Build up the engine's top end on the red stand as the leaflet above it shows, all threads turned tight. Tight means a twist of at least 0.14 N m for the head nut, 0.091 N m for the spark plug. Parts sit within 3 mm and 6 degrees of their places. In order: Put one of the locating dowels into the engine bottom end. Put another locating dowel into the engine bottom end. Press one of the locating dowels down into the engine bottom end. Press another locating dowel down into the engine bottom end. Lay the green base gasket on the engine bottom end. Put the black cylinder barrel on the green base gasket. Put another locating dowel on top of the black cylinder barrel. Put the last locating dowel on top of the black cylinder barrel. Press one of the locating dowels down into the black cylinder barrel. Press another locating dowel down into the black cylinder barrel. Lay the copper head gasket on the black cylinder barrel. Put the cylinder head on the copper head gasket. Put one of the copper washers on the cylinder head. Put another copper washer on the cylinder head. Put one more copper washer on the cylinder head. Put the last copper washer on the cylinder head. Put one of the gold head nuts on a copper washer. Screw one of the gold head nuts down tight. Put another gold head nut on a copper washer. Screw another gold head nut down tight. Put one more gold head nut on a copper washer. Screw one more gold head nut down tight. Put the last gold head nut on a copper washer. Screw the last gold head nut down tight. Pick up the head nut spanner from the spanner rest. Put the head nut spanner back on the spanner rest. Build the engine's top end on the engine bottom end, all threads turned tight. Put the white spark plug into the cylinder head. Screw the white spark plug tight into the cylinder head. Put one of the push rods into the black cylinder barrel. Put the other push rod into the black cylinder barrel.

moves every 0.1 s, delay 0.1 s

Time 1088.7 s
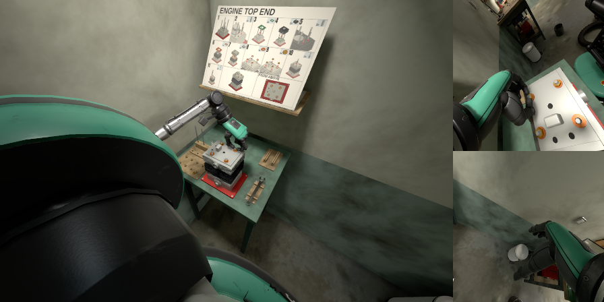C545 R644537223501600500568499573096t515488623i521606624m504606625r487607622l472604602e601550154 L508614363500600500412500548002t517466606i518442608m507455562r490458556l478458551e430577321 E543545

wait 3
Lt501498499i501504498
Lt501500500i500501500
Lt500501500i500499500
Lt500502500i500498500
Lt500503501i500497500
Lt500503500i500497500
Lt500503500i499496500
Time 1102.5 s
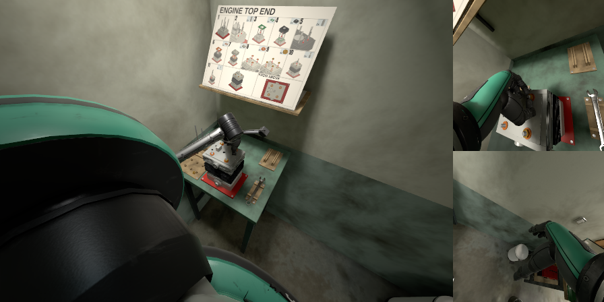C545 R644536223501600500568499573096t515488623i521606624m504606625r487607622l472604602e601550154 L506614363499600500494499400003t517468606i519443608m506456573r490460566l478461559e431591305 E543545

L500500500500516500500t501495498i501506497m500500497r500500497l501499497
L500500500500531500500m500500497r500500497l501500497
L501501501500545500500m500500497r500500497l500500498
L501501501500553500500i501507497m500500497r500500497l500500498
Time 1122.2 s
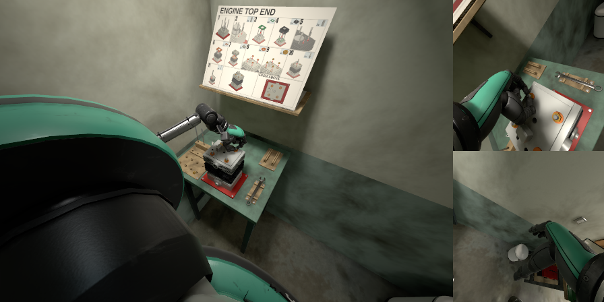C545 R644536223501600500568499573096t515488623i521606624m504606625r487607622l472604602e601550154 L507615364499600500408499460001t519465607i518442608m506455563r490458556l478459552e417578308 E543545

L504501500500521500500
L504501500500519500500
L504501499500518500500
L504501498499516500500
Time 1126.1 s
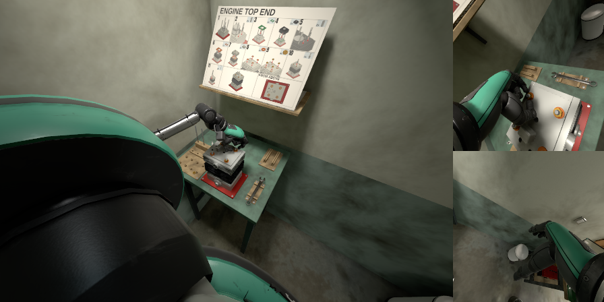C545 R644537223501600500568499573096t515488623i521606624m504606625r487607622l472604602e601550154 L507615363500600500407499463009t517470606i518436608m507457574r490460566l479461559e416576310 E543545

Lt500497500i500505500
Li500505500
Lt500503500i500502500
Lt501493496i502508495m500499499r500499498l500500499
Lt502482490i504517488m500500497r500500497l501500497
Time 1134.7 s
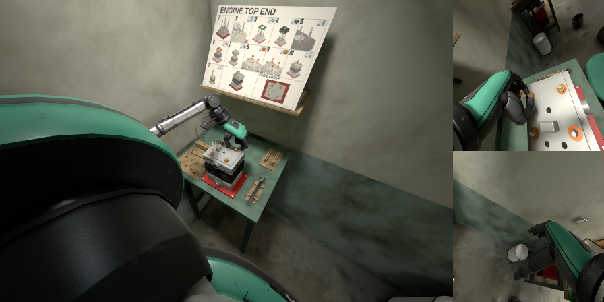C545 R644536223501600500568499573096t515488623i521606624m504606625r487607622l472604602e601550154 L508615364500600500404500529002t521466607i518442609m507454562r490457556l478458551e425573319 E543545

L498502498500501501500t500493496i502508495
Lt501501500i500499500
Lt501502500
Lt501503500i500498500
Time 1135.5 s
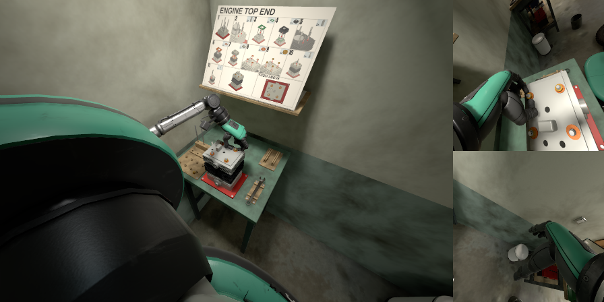C545 R644536223501600500568499573096t515488623i521606624m504606625r487607622l472604602e601550154 L507615363499600500405499530010t521471607i518436608m507455564r490457556l478459551e424573320 E543545

Li500500499m500501507r500501504l501501504
L500499500500499500500i500502500m499500505r500501506
L500499500500494500500m499500504r500501505l501501503
L500499500500487500500r500501503
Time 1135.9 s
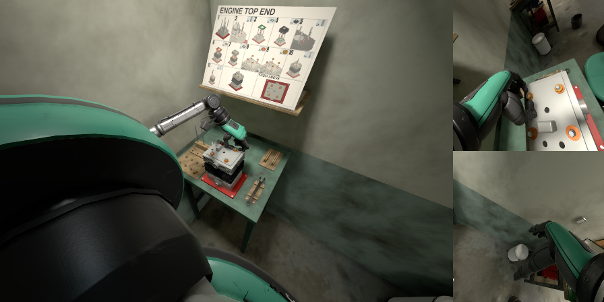C545 R644536223501600500568499573096t515488623i521606624m504606625r487607622l472604602e601550154 L508615363499600500404499529010t518471606i517435608m506457572r490459563l478460556e424573319 E543545

L499500500500479500500r500500502l501501502
L499500500500474500500l500500502
L499499500501476499500r500500501
L499499500501482499500t499498500i500503500
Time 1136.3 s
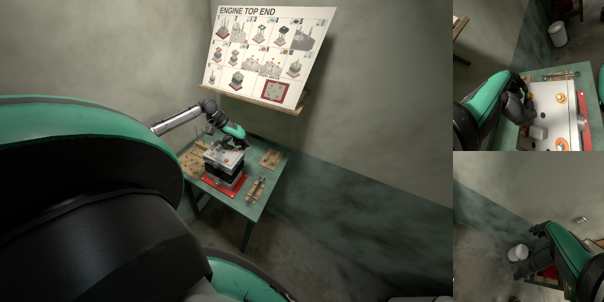C545 R644536223501600500568499573096t515488623i521606624m504606625r487607622l472604602e601550154 L507615363499600499400499499010t518471606i517435608m506457574r490460566l479462559e419573316 E543545

L500500501500490500500t500495500i501505500
Li501505500
L500500500t500497500i500505500
L500500500500500500500i500500499
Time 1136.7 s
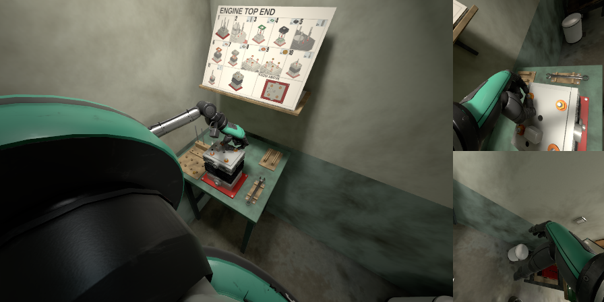C545 R644536223501600500568499573096t515488623i521606624m504606625r487607622l472604602e601550154 L507615363499600499401499486004t518467607i518439608m506457574r490460566l478461559e417573314 E543545

Lt500497497i501506496m500499499r500500499l500499499
Lt502488492i503515491m500500498r500500497l501499498
Lt503479487i505522485m501500497l501500497
Lt504477485i506524482m500500497r500500497l501500497
L499499499t503475484i506526481m500500497r500500497
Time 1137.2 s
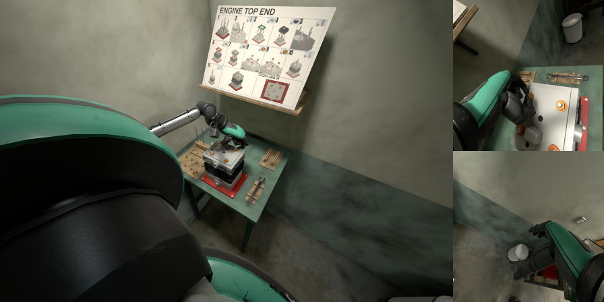C545 R644536223501600500568499573096t515488623i521606624m504606625r487607622l472604602e601550154 L507615363499600499401499486003t518466605i518439608m506457572r490460564l479461557e417573314 E543545

Li506524483m500500497r500500497l501499498
Lt503475483m500500497r500500497l500499498
Li506524482m500500497l500500498
Lm500500497r500499497l500500498
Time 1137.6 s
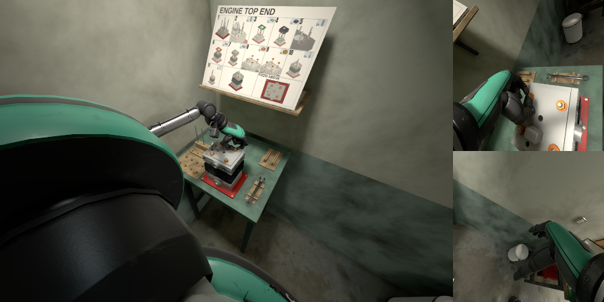C545 R644536223501600500568499573096t515488623i521606624m504606625r487607622l472604602e601550154 L507615363499600500401499486001t518465606i518442608m506457568r490460560l479460554e416572314 E543545

L501501500m500500497l500499498
hold
L502501500t504475481m500499498r500499498l500499499
hold
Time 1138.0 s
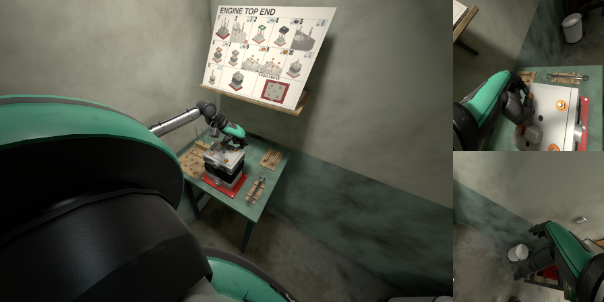C545 R644536223501600500568499573096t515488623i521606624m504606625r487607622l472604602e601550154 L508615364499600500401499486000t518465607i518442608m506457564r490459557l478459552e417572314 E543545

L503501500500501500500
L503501500500506500500m500499500r499498499
L503501500500511500500
L503501499500514500500
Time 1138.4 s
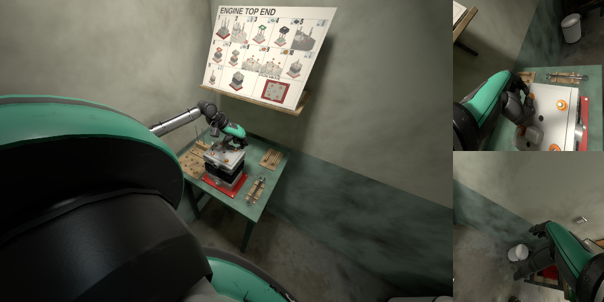C545 R644536223501600500568499573096t515488623i521606624m504606625r487607622l472604602e601550154 L508615364499600500401499489001t518465607i518443608m506455563r490458556l478459551e418573315 E543545

L503501499500514500500
L503501498500513500500
L503501498500511500500
L503501498500510500500
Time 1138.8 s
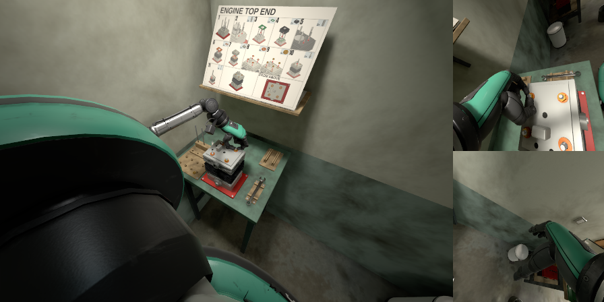C545 R644536223501600500568499573096t515488623i521606624m504606625r487607622l472604602e601550154 L508615364499600500400499508002t520466607i518443608m506455563r490457556l478459551e420572317 E543545

L503501497500510500500
L503501497500510500500
L503501497500509500500
L503501497499508500500
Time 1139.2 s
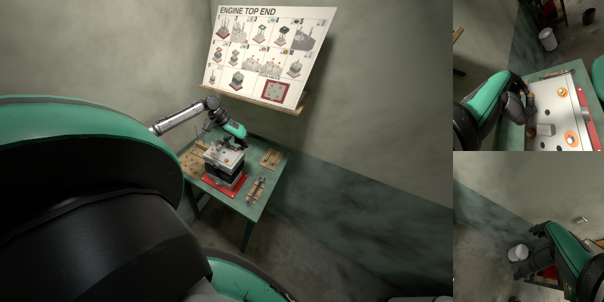C545 R644536223501600500568499573096t515488623i521606624m504606625r487607622l472604602e601550154 L508615364499600500402499521002t522466607i518443608m506455563r490457556l478459551e423572319 E543545

L503501496499507500500
L502501496500505500500
hold
L502501496t498474480
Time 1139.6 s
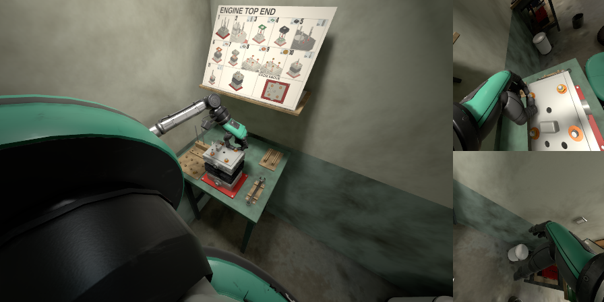C545 R644536223501600500568499573096t515488623i521606624m504606625r487607622l472604602e601550153 L508615364499600500404499529002t523466607i518443608m506455563r490457556l478459551e424573320 E543545

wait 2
L500501497
L498501497t499480486i504519486
Lt499493496i502507496
Lt500501500i500501500
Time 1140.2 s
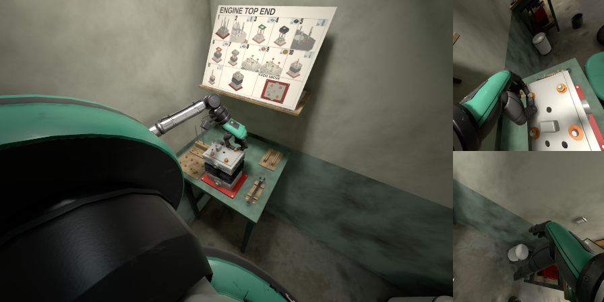C545 R644536223501600500568499573096t515488623i521606624m504606625r487607622l472604602e601550153 L508615364499600500404499529002t522465607i518442608m506455563r490457556l478459551e424573320 E543545

Lt501502500i500499500
Lt501503500i500498500
L499501499t501503500i500498499
Lt499505500i499494499m500501502r500501501l500501501
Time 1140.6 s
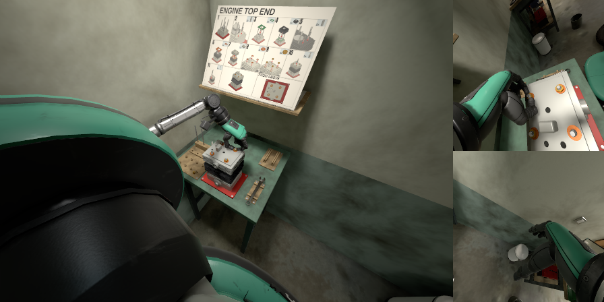C545 R644536223501600500568499573096t515488623i521606624m504606625r487607622l472604602e601550154 L508615363499600500405499530005t522468607i518440609m506455563r490457556l478459551e424573320 E543545

Lt497503500i499494499m500501505l500501504
Lt496501500m500502507r500502506l500501503
Li500499500m500501507r500501504l501501506
Li500501500m500500506r500502506
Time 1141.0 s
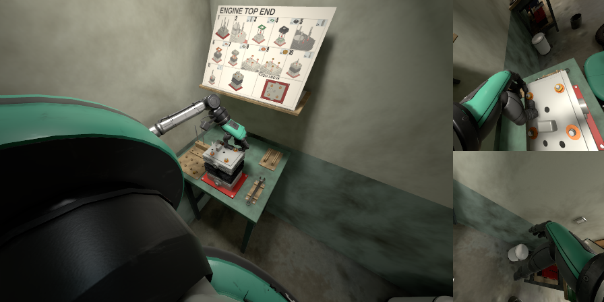C545 R644536223501600500568499573096t515488623i521606624m504606625r487607622l472604602e601550154 L508615363499600500405499530011t520471607i517434607m506456568r490458558l478460554e424573320 E543545

Lt499500500r500501505l501501504
hold
hold
L500500499500489500500r500500501
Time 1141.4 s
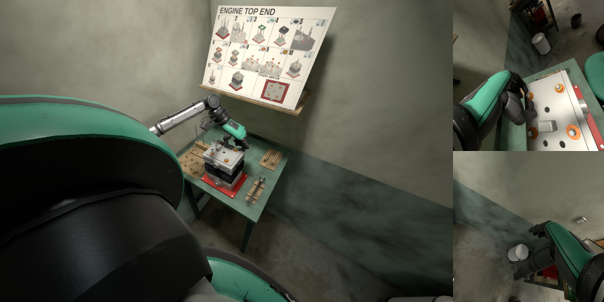C545 R644536223501600500568499573096t515488623i521606624m504606625r487607622l472604602e601550154 L508615363499600500405499530010t518471607i517435608m506457574r490460565l479461559e424573320 E543545

L499500499500477500500
L499500499500471500500
L499499500500473499500t499497500i500502500
L500499500500483499500t500495500i501505500
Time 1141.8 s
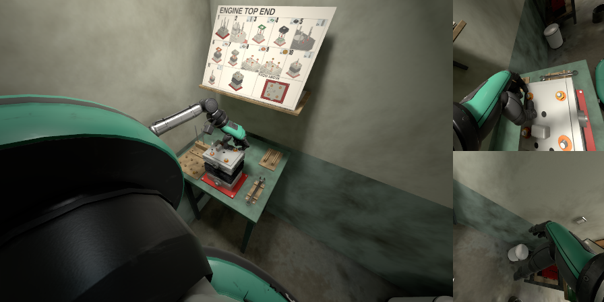C545 R644536223501600500568499573096t515488623i521606624m504606625r487607622l472604602e601550154 L507615363499600500400499505010t518471607i517435608m506457574r490460566l479461560e419572316 E543545

hold
Li500505500
L500500500500500500500i500505500
Lt500503499i501505500
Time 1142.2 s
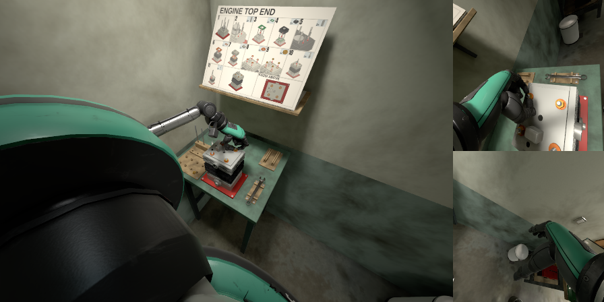C545 R644536223501600500568499573096t515488623i521606624m504606625r487607622l472604602e601550154 L507615363499600500401499490003t518467607i518440608m506457574r490460566l479461560e416572314 E543545

Lt500498498i501504498
Lt502487492i503513491m500500498r500499498l500499498
Lt503477486i505520484m500500497r500500497l501500497
Lt503476485i505523482m500500497r500500497l501500497
Lt503474483i506525481m500500497r500500497l501499497
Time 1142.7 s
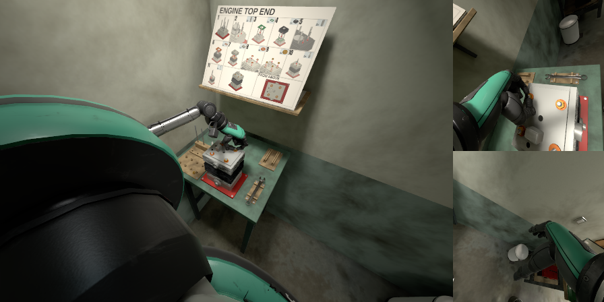C545 R644536223501600500568499573096t515488623i521606624m504606625r487607622l472604602e601550154 L507615363499600500401499489001t518466605i518442608m506456572r490460564l479461558e416572314 E543545

L500501500m500500497r500500497l501499498
L501501500i506525480m500500497r500500497l500500498
L502501500m500500497r500499497l500500498
hold
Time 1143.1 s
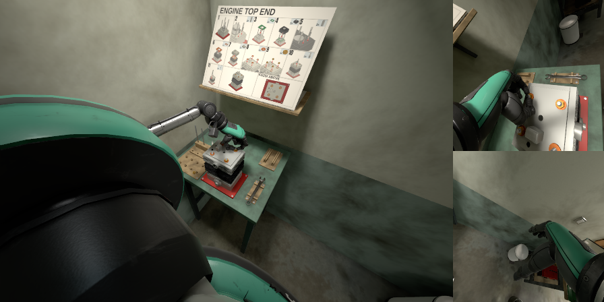C545 R644536223501600500568499573096t515488623i521606624m504606625r487607622l472604602e601550154 L508615363499600500401499490001t518465606i518442609m506456568r490460560l479460555e417572315 E543545

L503501500i506525479m500500497r500499498l500499498
hold
L503501500500502500500
L503501500500505500500m500499498r500499499l500499499
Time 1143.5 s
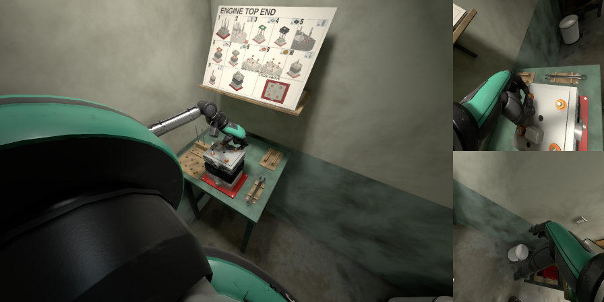C545 R644536223501600500568499573096t515488623i521606624m504606625r487607622l472604602e601550154 L508615363499600500401499489001t518465606i518442609m506456565r490459558l478459552e417572315 E543545

L503501500500506500500
L504501500500506500500
L504501500500506500500r499499499l500500499
L504501499500506500500
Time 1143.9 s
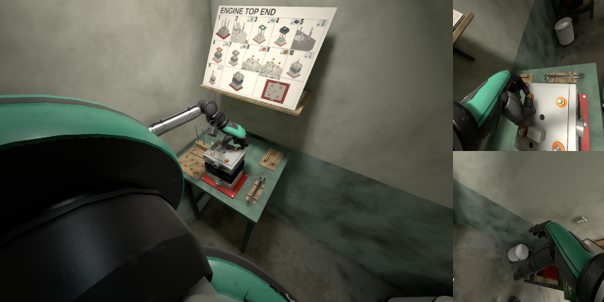C545 R644536223501600500568499573096t515488623i521606624m504606625r487607622l472604602e601550154 L508615363499600500400499496001t519466606i519442609m506455563r490458557l478458551e418572316 E543545

L503502499500506500500
L504502499500507500500
L504502499500507500500
L503502499499507500500
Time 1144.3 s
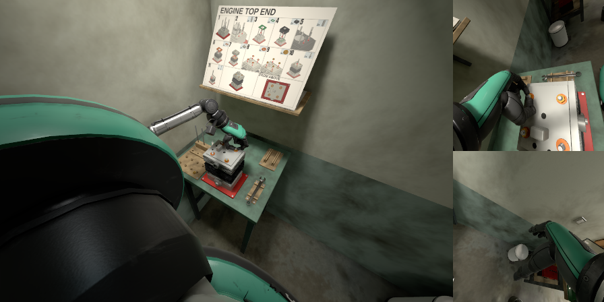C545 R644536223501600500568499573096t515488623i521606624m504606625r487607622l472604602e601550154 L508615363499600500400499505002t519466606i518443609m506455563r489457556l478458551e419571317 E543545

L503502499499507499500
L503502498500507500500
L503502498500507500500
L503502498500507500500
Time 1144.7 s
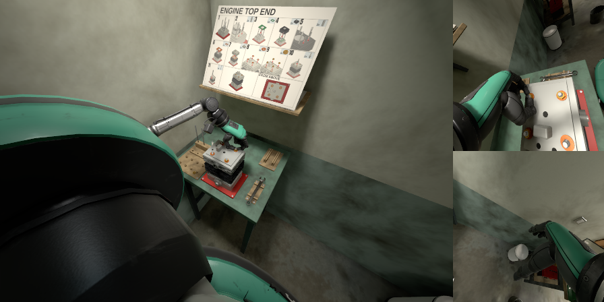C545 R644536223501600500568499573096t515488623i521606624m504606625r487607622l472604602e601550154 L508615363499600500401499513002t520466606i518442609m506455563r489457556l478458551e421572318 E543545

L503502498499507500500
L503502498499507500500
L503502497500507500500
L503502497500506500500
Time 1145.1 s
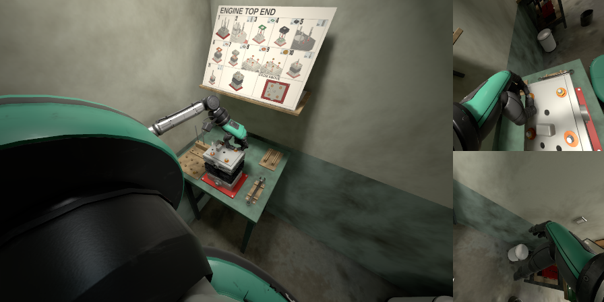C545 R644536223501600500568499573096t515488623i521606624m504606625r487607622l472604602e601550154 L508615363499600500402499522002t521466607i518442609m506455563r489457556l478458551e423572319 E543545

hold
L503502497499503500500
hold
hold
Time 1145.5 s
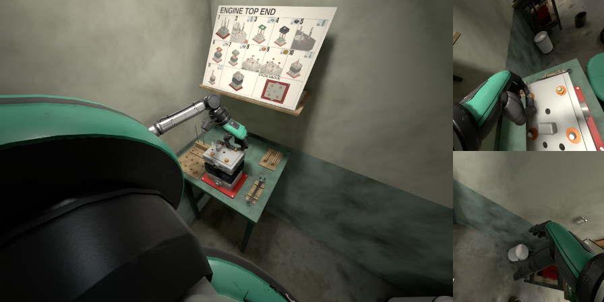C545 R644536223501600500568499573096t515488623i521606624m504606625r487607622l472604602e601550154 L508615363499600500404499526002t520466607i518442609m506455563r489457556l478458551e424572320 E543545

Lt500474481i506525479
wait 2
L500502498t498477484i505522482m500499500
L498502498t498483490i503516489
Lt499494497i501506497m500501500
L499502499t500501500i499500500m500501500
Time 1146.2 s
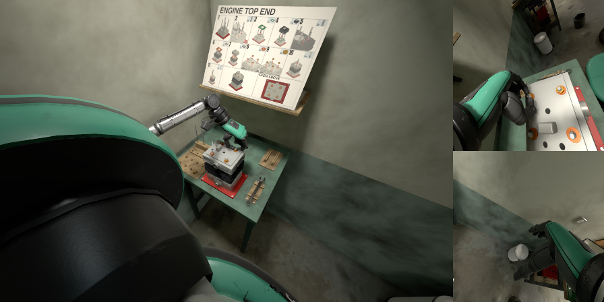C545 R644536223501600500568499573096t515488623i521606624m504606625r487607622l472604602e601550154 L508615363499600499404500527002t520466607i518442609m506455563r489457556l478458551e423572319 E543545

Lt500502500i499499500
Lt501503500i500498500
Li500497500
Lt500505500i499493500m500500502r500501501l500501501
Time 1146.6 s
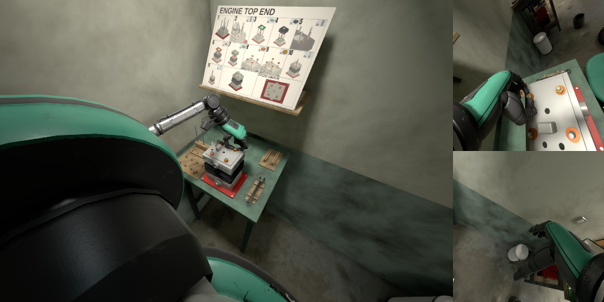C545 R644536223501600500568499573096t515488623i521606624m504606625r487607622l472604602e601550154 L508615363499600499404499528005t520468606i518441609m506456563r489457556l478458551e423572320 E543545

Lt498502500i499493500m500501506r501503503
Li499494500m500502507r500502506l501502505
Lt498499500i500500499m500501507r500501505l501501504
L500499500501498500500m500499505
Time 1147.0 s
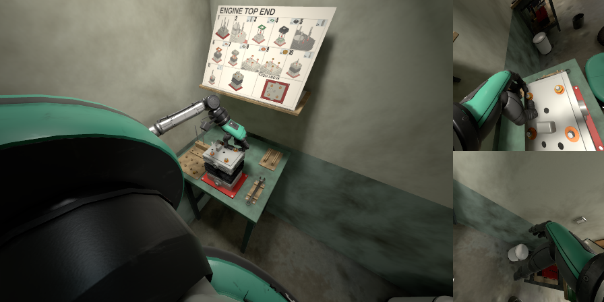C545 R644536223501600500568499573096t515488623i521606624m504606625r487607622l472604602e601550154 L508615363499600499404499528011t519471606i517434608m506457568r490460559l478460553e423572320 E543545

L500499500501491500500m500499504r500500502l501501503
L499500500500483500500i500501500r500500502
L499500500500479500500r500500502l501501502
L499499500500480500500t499498500i500502500r500500503l500500502
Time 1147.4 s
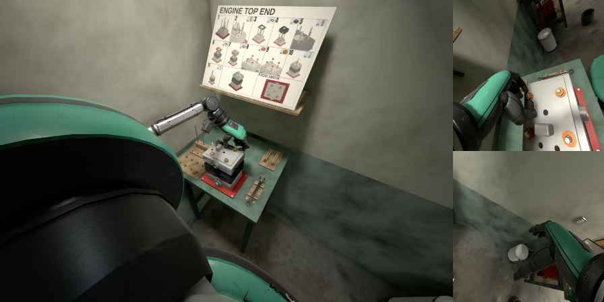C545 R644536223501600500568499573096t515488623i521606624m504606625r487607622l472604602e601550154 L507615363499600500401499516010t518471606i517435608m506457574r490460563l479461557e420572318 E543545

L500499500500487499500t500496500i501505500
Lt500496500
L501500500500499500500t500497500i500505500
L500500500t500498500i500505500
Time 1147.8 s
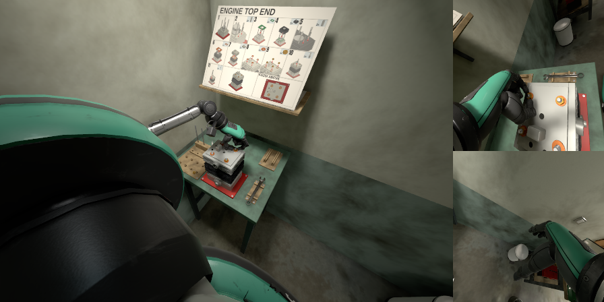C545 R644536223501600500568499573096t515488623i521606624m504606625r487607622l472604602e601550154 L507615363499600500400499496004t518467607i518439608m506457574r490460566l478461559e417571316 E543545

Lt500499500i501505500
Lt500501499i500501499
Lt500498498i500503498m500500498r500500498l501499499
Lt501496497i501505497m500500497r500500497l501499497
Lm500500497r500500497
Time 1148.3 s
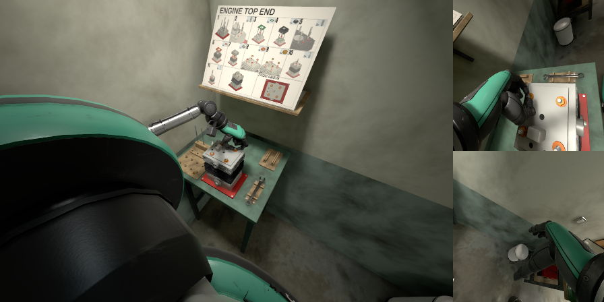C545 R644536223501600500568499573096t515488623i521606624m504606625r487607622l472604602e601550154 L507615363499600500400499496002t518466606i518441608m507456573r490460565l479461559e417571316 E543545

Lt500495498i501507497m500500497r500500497l501500497
L500501500m500500497r500500497
L499502500m500500497r500500497l500500498
Lm500500497r500500497l500500498
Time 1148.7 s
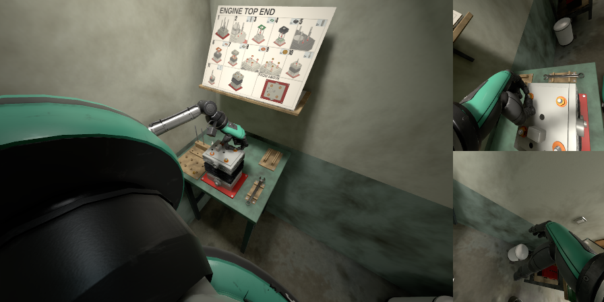C545 R644536223501600500568499573096t515488623i521606624m504606625r487607622l472604602e601550154 L508615363499600500400499496001t518466606i518442608m507456569r490460561l479461555e417571316 E543545

L499503500m500500497l500500498
Lm500500497r500499497l500499498
hold
Lm500499498l500499499
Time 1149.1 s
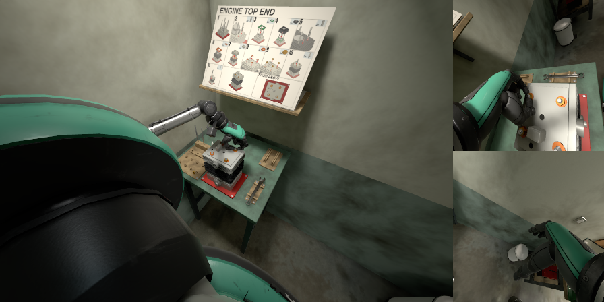C545 R644536223501600500568499573096t515488623i521606624m504606625r487607622l472604602e601550154 L508615363499600500400499496001t518466606i518442608m507456565r490460558l479460552e417571316 E543545

hold
Lt501493497i502509495r500498499l500499499
Lt502484492i504516490m500500501r500498500l500500501
L500503500t503476485i505523483l500500501
Lt504475483i506524481m500499500l501500500
L501503500t504474483i506525481m500500499r499500499l500499499
L502503500
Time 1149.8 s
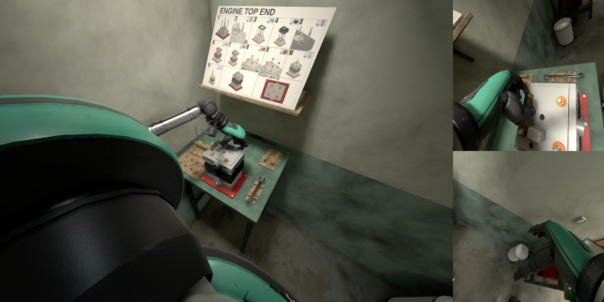C545 R644536223501600500568499573096t515488623i521606624m504606625r487607622l472604602e601550154 L508615363499600500400499496002t518465606i518442608m507455564r490457557l478459552e417571316 E543545

Lm500500499r500499499
L502503500
L503503500
L503503500500502500500
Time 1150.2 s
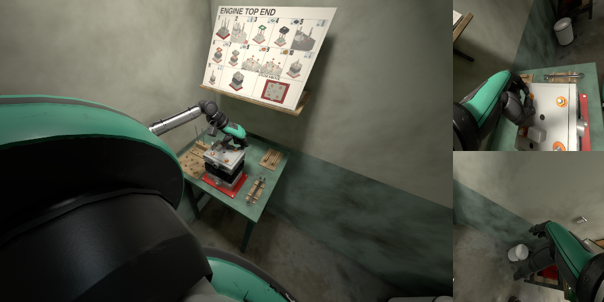C545 R644536223501600500568499573096t515488623i521606624m504606625r487607622l472604602e601550154 L508615363499600500400499496002t518466606i518442608m507455563r490457556l478458551e418571316 E543545

L503503500500505500500
L503503499500507500500
L503504499499507500500
L503504499499507500500
